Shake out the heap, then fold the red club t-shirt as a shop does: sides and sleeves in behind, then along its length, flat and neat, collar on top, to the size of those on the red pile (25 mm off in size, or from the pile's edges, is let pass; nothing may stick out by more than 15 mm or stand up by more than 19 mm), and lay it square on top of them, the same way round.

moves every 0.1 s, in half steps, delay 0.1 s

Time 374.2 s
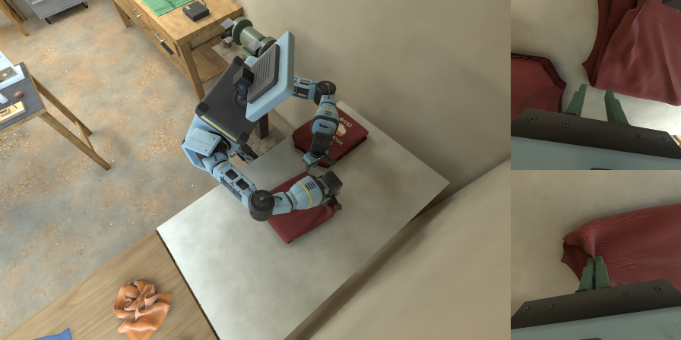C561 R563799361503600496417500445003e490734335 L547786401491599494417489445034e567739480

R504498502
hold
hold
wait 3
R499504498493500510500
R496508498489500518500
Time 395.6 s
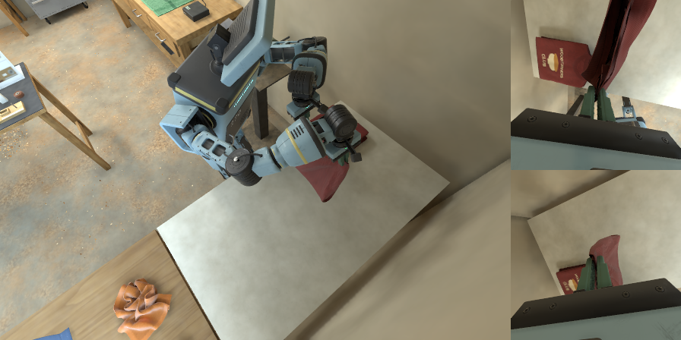C561 R563700361525597496418518446007e479674346 L533702406515598509418518446007e544672472

hold
hold
L497490500
hold
hold
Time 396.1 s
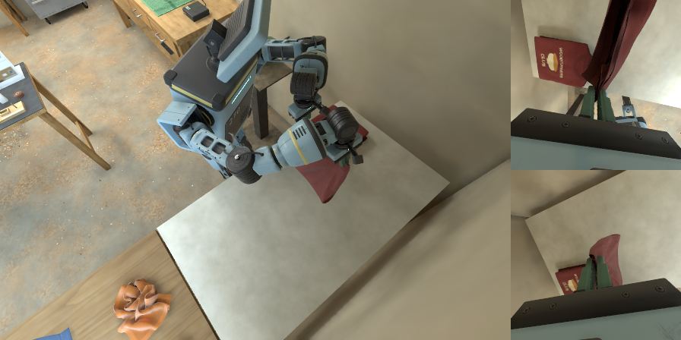C561 R563702361524597496418518446007e479675346 L534703406515599509418517446007e544673472

hold
hold
hold
hold
hold
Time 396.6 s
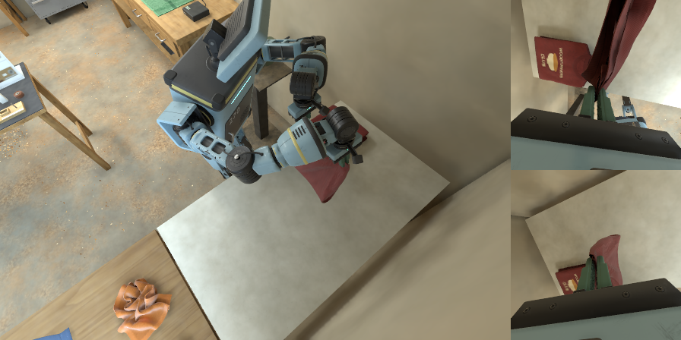C561 R563702361524597496418518446007e479675346 L534703406515599509418517446007e544672472

hold
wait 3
B500500504
B498502517
B496504535
B494506551
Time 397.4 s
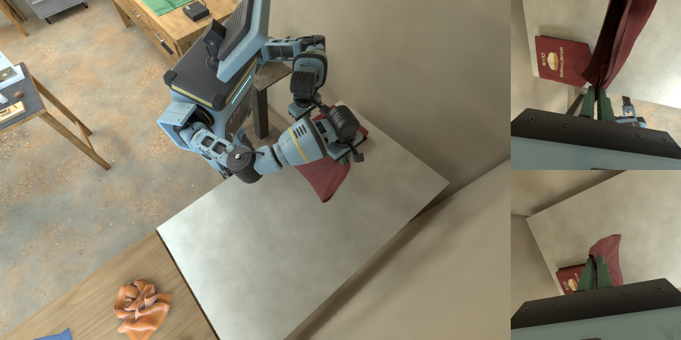C561 R566702365524597497420518443007e484675349 L535703409514598510420517443007e543672478

B493507560
B493507563
B494506559
B495505550
B496504534
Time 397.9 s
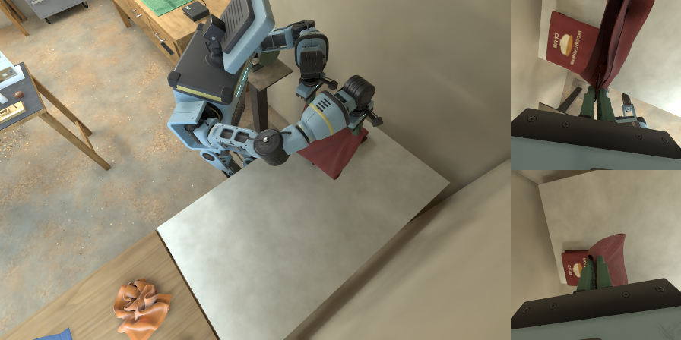C561 R583702402524597503436518426007e506675365 L542703438512599513435517426007e534672504

B498502516
hold
hold
hold
hold
